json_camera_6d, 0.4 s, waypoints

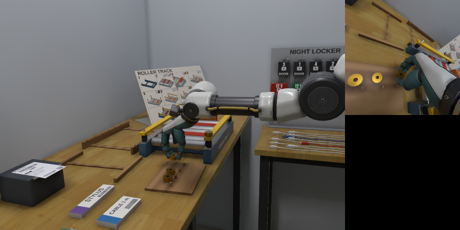R 6 127 954, 4 97 22, -74 -12 66, 19, tips 15 30 124, 24 64 125, 6 62 125, -10 41 58, -22 41 52. Base. Camera 380, -4 -97 -22
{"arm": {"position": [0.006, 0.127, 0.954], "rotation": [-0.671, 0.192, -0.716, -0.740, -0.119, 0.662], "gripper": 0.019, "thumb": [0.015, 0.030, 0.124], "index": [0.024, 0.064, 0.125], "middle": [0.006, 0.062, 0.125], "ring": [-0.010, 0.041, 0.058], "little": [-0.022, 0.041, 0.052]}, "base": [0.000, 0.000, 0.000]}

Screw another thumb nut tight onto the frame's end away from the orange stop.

{"arm": {"position": [0.006, 0.123, 0.954], "rotation": [-0.671, 0.192, -0.716, -0.740, -0.118, 0.662], "gripper": 0.004, "thumb": [0.017, 0.048, 0.117], "index": [0.022, 0.053, 0.121], "middle": [0.006, 0.053, 0.121], "ring": [-0.010, 0.042, 0.057], "little": [-0.022, 0.042, 0.051]}, "base": [0.000, 0.000, -0.001]}
